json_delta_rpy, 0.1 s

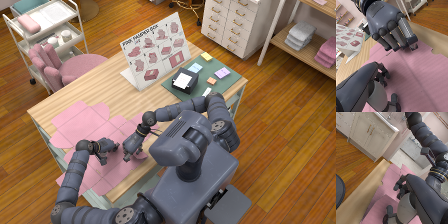R 404 -56 870, 0 17 -99, -1 99 17, 26, tips 17 19 106, 16 75 108, 6 43 74, -10 40 66, -21 39 60. L 508 5 839, 1 -1 -100, -1 100 -1, 25, tips 16 -19 106, 16 -75 107, 6 -44 74, -10 -40 66, -21 -39 60. Base. Camera -181 371 2233, 39 -44 -81, -72 -69 3

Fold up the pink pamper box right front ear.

{"right": {"position": {"x": -0.1, "y": 2.9, "z": -5.6}}, "left": {"grip": 0.35}}
